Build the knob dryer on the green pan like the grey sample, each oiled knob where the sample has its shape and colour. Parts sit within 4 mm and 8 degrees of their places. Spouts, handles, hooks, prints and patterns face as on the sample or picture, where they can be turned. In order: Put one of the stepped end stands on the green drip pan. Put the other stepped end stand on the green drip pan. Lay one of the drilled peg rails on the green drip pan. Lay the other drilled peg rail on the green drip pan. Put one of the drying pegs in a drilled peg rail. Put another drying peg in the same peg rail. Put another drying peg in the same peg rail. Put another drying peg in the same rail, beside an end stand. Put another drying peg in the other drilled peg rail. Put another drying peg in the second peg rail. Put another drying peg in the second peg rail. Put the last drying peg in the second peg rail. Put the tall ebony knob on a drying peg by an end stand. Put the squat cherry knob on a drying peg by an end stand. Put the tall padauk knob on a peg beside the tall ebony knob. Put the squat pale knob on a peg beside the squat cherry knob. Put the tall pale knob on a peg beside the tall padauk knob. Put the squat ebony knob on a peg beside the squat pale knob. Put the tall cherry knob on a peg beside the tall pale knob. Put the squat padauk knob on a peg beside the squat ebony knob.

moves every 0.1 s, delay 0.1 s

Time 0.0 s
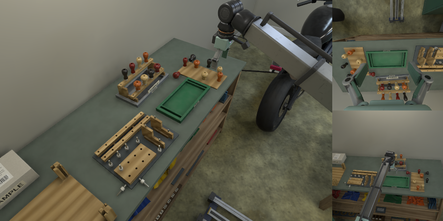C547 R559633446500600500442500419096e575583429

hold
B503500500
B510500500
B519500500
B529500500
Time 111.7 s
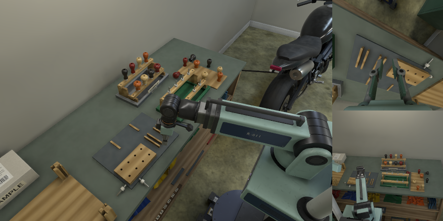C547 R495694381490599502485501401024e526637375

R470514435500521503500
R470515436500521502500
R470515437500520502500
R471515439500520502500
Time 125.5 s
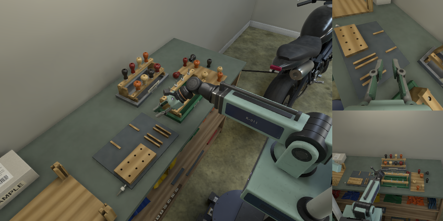C547 R485686416424563484464480591024e550648411

R455514431511492480500
R457513430511492480500
R460513430510491479500
R462513429510492479500
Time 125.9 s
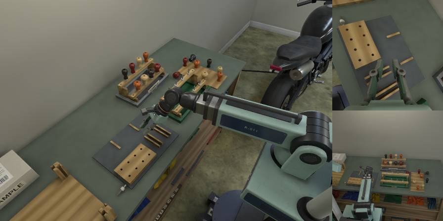C547 R471690394442580486452480585024e529644393

R465513430510492479500
R468513430510492479500
R471513431510492479500
R472512432510492479500
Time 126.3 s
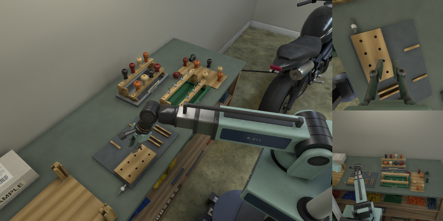C547 R460694372463593491440483578024e508641374

R475512432510491479500
R477512433511491479500
R480513435510491480500
R482514438510492480500
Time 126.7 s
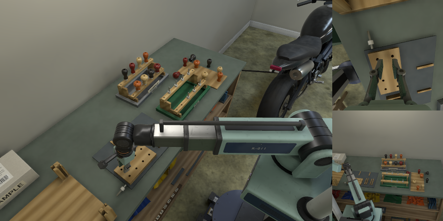C547 R452698350486599500430490570024e487641353

R486514447509493482500
R489513456507494485500
R493512469505496489500
R496510480503497492500
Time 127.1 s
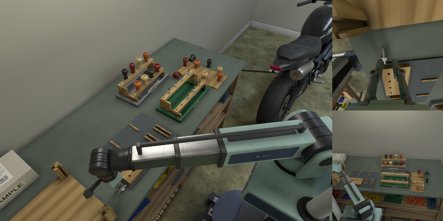C547 R447703333506599510423498564024e468646330

R498507489
hold
R500501498501500499500
hold
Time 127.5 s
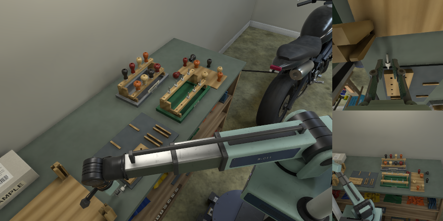C547 R446705330509599512422500563024e466647327

hold
R500500500500500500500
R500501501
R500507502
R501513503
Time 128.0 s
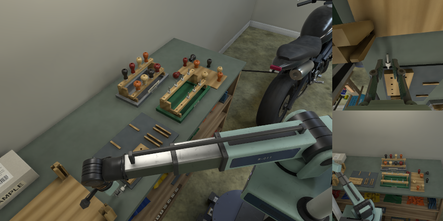C547 R446705330510599512422500563024e466647326

R501518503
R501519502
R501516501
R500513500
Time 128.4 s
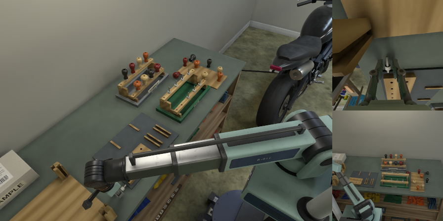C547 R447710331510599512422500563024e466651327

hold
hold
hold
R500500500500499500476
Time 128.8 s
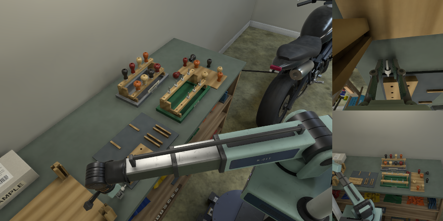C547 R447713331510599512422500563024e466654327

hold
R500500500
hold
hold
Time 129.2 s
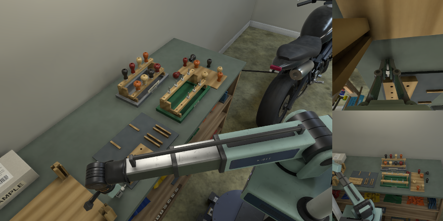C547 R447713331510599512422500562007e466654327

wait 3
R500488500499501501500
R500475501498502503500
R501458507495503508500
R501448516492505514500
